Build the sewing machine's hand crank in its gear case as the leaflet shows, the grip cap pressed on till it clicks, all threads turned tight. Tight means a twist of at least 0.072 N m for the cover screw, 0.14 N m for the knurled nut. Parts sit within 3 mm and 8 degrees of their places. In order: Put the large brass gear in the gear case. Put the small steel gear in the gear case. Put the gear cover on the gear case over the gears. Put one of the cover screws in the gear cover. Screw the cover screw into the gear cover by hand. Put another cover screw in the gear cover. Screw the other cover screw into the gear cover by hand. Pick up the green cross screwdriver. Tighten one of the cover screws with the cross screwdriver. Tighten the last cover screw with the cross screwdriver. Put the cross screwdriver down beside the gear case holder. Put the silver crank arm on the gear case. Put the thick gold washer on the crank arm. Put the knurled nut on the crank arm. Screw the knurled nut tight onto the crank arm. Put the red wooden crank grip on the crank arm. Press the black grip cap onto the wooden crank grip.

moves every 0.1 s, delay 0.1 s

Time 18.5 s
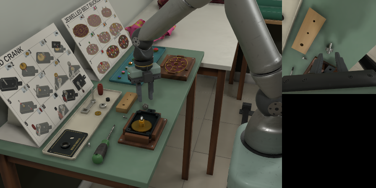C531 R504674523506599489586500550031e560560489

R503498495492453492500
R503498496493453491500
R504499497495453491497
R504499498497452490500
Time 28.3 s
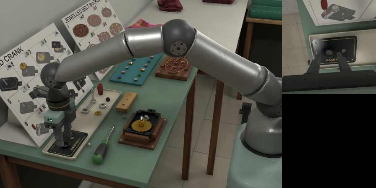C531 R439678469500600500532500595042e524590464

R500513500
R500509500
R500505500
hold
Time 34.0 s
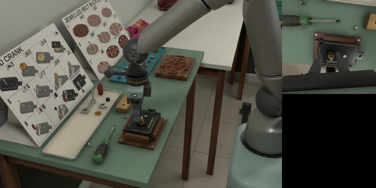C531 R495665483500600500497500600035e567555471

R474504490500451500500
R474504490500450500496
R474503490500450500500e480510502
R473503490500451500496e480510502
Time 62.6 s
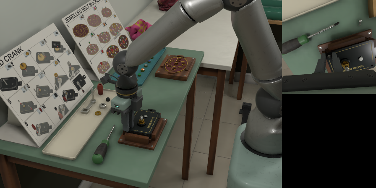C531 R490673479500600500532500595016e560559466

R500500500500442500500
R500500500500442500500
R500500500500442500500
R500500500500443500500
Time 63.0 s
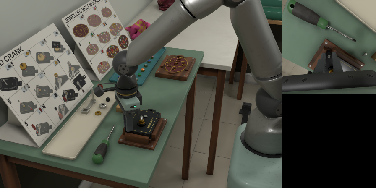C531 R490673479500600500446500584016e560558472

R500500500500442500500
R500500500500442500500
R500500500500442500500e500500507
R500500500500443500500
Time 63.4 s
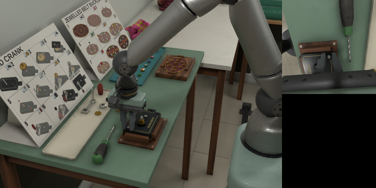C531 R490673479500600500400500510016e560558476

R500500500500442500500
R500500501499442500500
R500500500499443500500
R500500500500447500484
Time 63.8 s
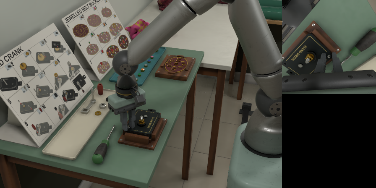C531 R490673479500600500430500428016e560558481

R500500500500467500500
hold
hold
R500500500500500500500
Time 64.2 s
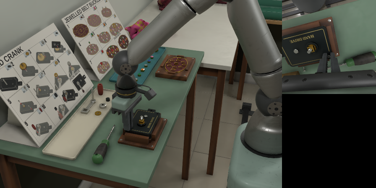C531 R490673479501600500454500411008e560558483

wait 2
R500500500500525500500
R500500500500550500500
R500500500500558500500
R500500500501558500500
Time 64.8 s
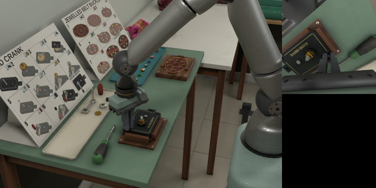C531 R490673479500600499411500454008e560558480

R500500499501557500500e499500485
R500500499500557500500
R500500499500558500500
R500500500500558500500
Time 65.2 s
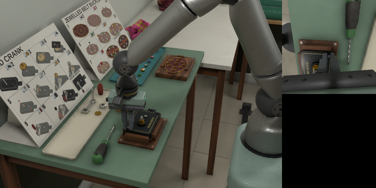C531 R490673479500600500408500540008e560558474

R500500500500558500500
R500500500500558500500
R500500500500557500500
R500501500500558500500
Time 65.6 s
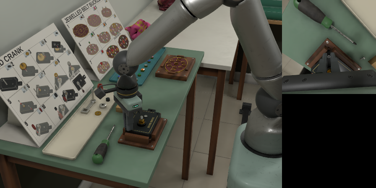C531 R490673479500600500474500597008e560558470

R500501500500558500500e498502485
R500501500500558500500
R500501500500558500500
R500501500500557500500
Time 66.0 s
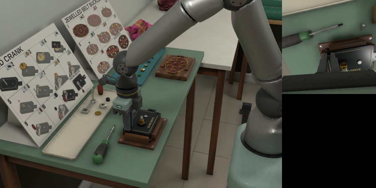C531 R490673479500600500560500580008e559559464

R500501500500557500500
R500501500500558499500
R500501500500558499500
R500501500501558500500
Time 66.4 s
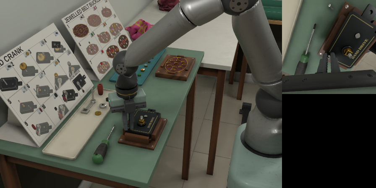C531 R490673479500600499600500503008e559560458

R500501500501558500500e497505480
R500501500500558500500
R500501500500558500500
R500501500500554500510
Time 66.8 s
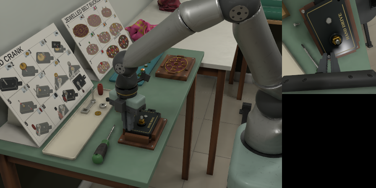C531 R490673479500600500565500424008e558562450

R500501500500532500508
R500501500500510500500
hold
R501501500500496500500
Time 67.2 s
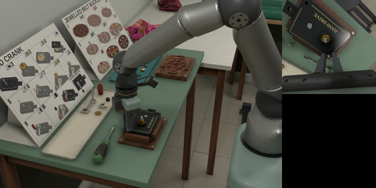C531 R489673479500600500540500408016e557563447

R501501500500475499500
R501501500500453499500
R499501500500444500500
R500501500500442500500
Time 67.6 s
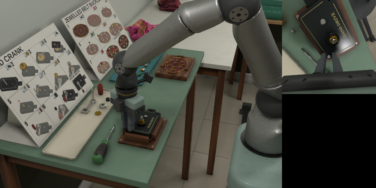C531 R490673479500600500584500446016e558561453

R500501500499442500500e502496515
R500501500499442500500
R500501499500442500500
R500501500500443500500
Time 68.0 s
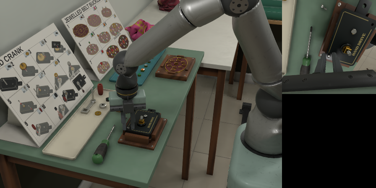C531 R490673479500600500595500533016e559559460

R499501500500443500500
R500501500500443500500
R500501500500443500500
R500501500500443499500
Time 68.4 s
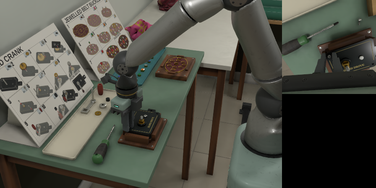C531 R490673479500600500535500594016e560558466

R500501500500442500500
R500501500500442500500
R501501500500443500500
R499501500500447500484e500500507
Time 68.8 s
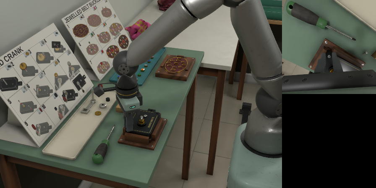C531 R490673479500600500449500586016e560558472

R500501501500467500500
hold
R500501500500499500500
R500501500500504500500
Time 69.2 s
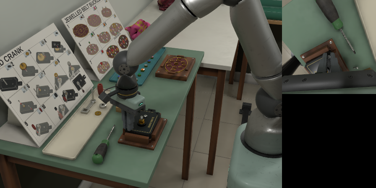C531 R490673479500600500426500567008e560558472

R500501500500525500500
R500501500500548499500
R500501500500557499500
R500501500500558500500
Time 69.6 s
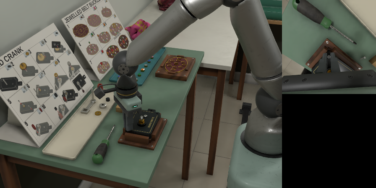C531 R490673479500600500476500597008e560558470

R500501500500558500500
R500501500500558500500
R500501500500558500500e498502485
R500501500500558500500
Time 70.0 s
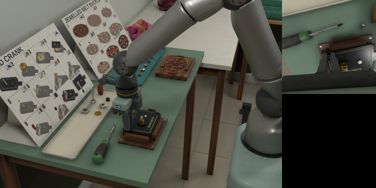C531 R490673479500600500561500579008e559559464

R500501500500558500500
R500501500500558500500
R500501500500557500500
R500501500500557500500
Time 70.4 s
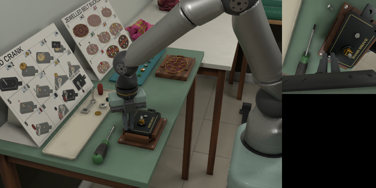C531 R490673479500600500600500503008e559560458

R500502500500558500500e496506480
R500502500500558500500
R500502500500557499500
R500502500500553500500
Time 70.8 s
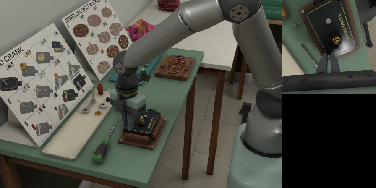C531 R490673479500600500565500424008e557562450

R500502500500533500500
R500502500500511500500
hold
hold
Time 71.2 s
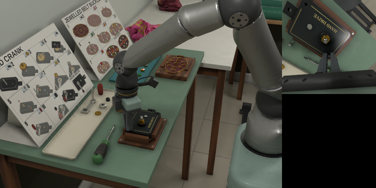C531 R490673479500600500540500408008e557563447

R500502500500500500510
hold
hold
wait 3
R499492501500496501500
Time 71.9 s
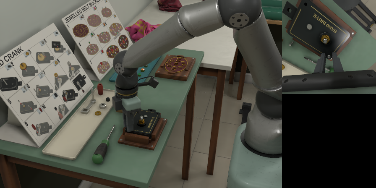C531 R490673479500600500539500408018e557563447

R498484504499491502500
R495488510495477507500
R492498515491463511500
R492501517488458511500
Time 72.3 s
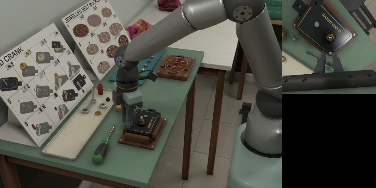C531 R488669482493600494562499421018e560559457

R493502516487457510500
R495502517485456508500e477511533
R497502518483454505497
R497503517483454502500
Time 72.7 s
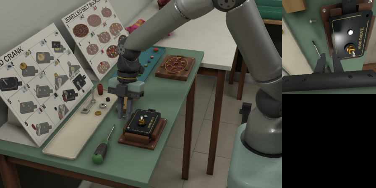C531 R486670490494594467597499478018e550564473

R499503519483454499500
R500502520483455496500
R501502521484455493500
R502502523485454490500
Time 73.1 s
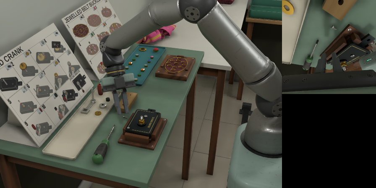C531 R485671498527582450588499547015e533580487

R502502524488455488500
R501506521491463489500
R500511516495473491500
R501515510498484494500
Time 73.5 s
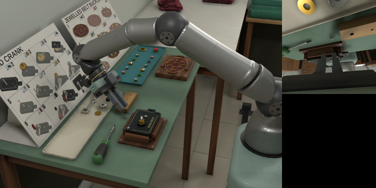C531 R485672508566567466546501589015e520599492

R500515502500493498500
R500509500
hold
hold
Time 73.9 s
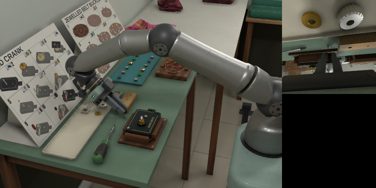C531 R485677510571564472536500593015e518602492

hold
R500506500500498500500
R501511500500497500500e494507495
R500512500500498500500
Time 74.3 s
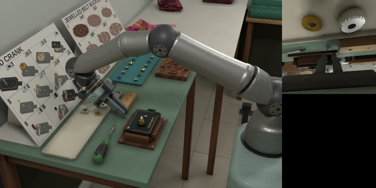C531 R486680510572564474534500594015e518603491

R500509500500499500500
R500505501
hold
hold
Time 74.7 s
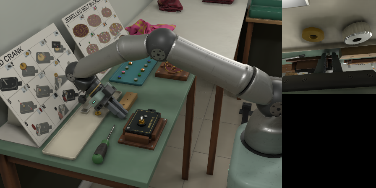C531 R486682510573564475533500594015e517605490

R500500500500500500485
hold
hold
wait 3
R500487500
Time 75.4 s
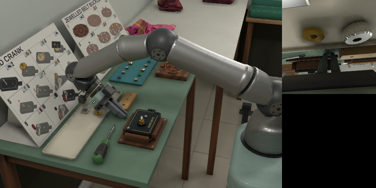C531 R486682510573564475533500594008e517605490

R501474499500499501500
R503469498501495504500
R505470497502491507500
R509477496503485512500
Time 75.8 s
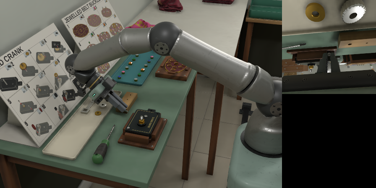C531 R486672509571567479528500596008e522594487

R513485494503480517500
R515491492502476521500
R517496492500472524500
R518498493497471525500
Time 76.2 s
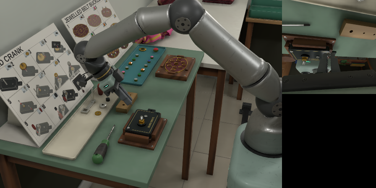C531 R493666506552585502495501600008e541571478

R518499493494471524500
R518499493491472523500
R519499494489472523500
R519500494486472521500
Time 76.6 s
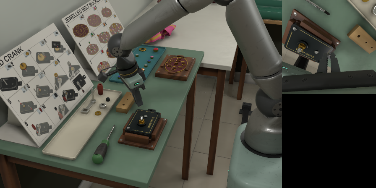C531 R501665503514599507451501587008e567555479

R518500495484471519500
R517500496483472517500
R517500496482473515500
R515501496481474512500
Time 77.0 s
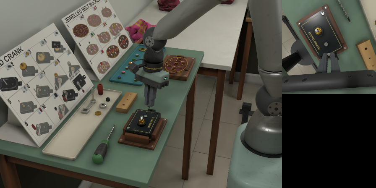C531 R509665501488598482419501558008e581551483

R514502497480475510500
R509506498485482506500
R504510499493491503500
R502508499498496501500
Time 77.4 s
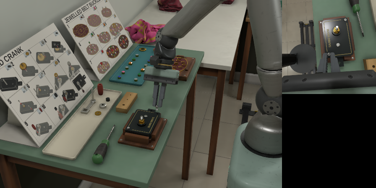C531 R514667500486588455405501531008e576553490

hold
hold
R500504500
R500508501
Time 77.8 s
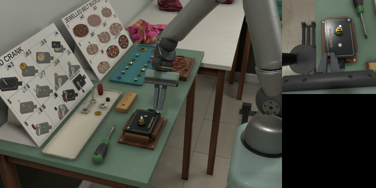C531 R515669500486588454404500529008e575554491

R500506501
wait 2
R500503500
R499503499
hold
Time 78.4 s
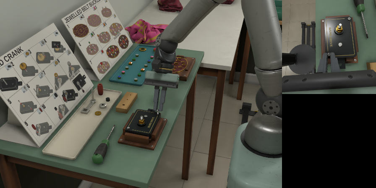C531 R515670500486587453404500529008e574554491

hold
R500501500
R500499501
R500501501
R500503501
hold
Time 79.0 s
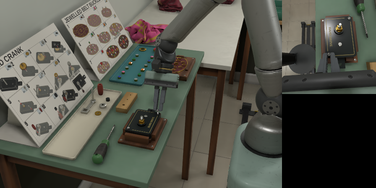C531 R515670500486588454404500529008e574554491

hold
R501502499
hold
hold
hold
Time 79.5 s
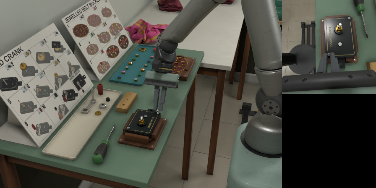C531 R515670500486588454404500529008e575554491

R500501499
R499499499
R499501500
R499503500
hold
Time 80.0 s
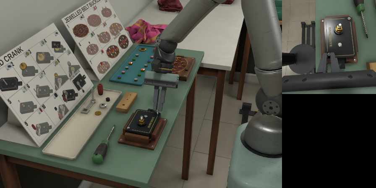C531 R514670500486588454404500529008e574554491

hold
R500501499
R500499498
R500501498
R500503499
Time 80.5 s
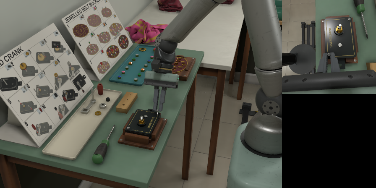C531 R514670500486588454404500529008e575554491

hold
hold
R500501501
R501499503
R501501504
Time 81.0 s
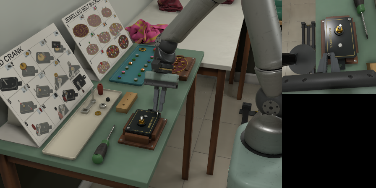C531 R515670500486588454404500529008e575554491

R501503502
hold
hold
R500501499
R500499498
